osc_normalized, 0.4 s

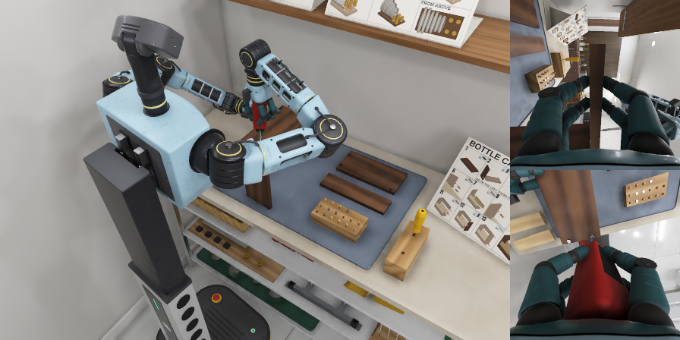R 357 -61 435, -1 0 -100, -12 -99 0, 15, tips 20 -15 127, 19 16 129, -19 18 130, -19 -17 129. L 528 39 282, 14 -99 7, 0 7 100, 9, tips 18 13 131, 19 -12 130, -19 -12 130, -19 12 130. Base. Camera -395 -849 1291, 47 53 -71, 69 -72 -8

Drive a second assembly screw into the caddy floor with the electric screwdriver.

[0.000, 0.000, 0.000, 0.000, 0.000, 0.000, 1.00, 0.000, 0.000, 0.000, 0.000, 0.000, 0.000, 0.000, 0.000, 0.000, 0.000, 0.000, 0.000, 0.000, 0.000, 0.000, 0.000, 0.000, 0.000, 1.00, 0.000, 0.000, 0.000, 0.000, 0.000, 0.000, 0.000, 0.000, 0.000, 0.000, 0.000, 0.000, 0.000, 0.000, 0.000]
